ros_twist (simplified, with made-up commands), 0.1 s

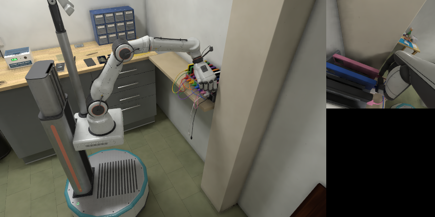R 752 6 985, 22 7 -97, 18 -98 -3, 0, tips 24 53 154, 26 79 158, 9 64 89, -14 61 80, -31 59 72. Base. Camera 270 -1060 1728, 13 78 -61, 98 -18 -1

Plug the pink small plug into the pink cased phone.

twist: {linear: {x: -0.015, y: 0.003, z: 0.009}, angular: {x: 0.00, y: 0.00, z: 0.00}}
gripper: {position: 0.001}
thumb: {thumb_x: -0.001, thumb_y: -0.010, thumb_z: 0.001}
index: {index_x: -0.001, index_y: 0.013, index_z: 0.002}
middle: {middle_x: 0.000, middle_y: 0.000, middle_z: 0.000}
ring: {ring_x: 0.000, ring_y: 0.000, ring_z: 0.000}
little: {little_x: 0.000, little_y: 0.000, little_z: 0.000}
cmd_vel: {linear: {x: 0.000, y: 0.000}, angular: {z: 0.00}}
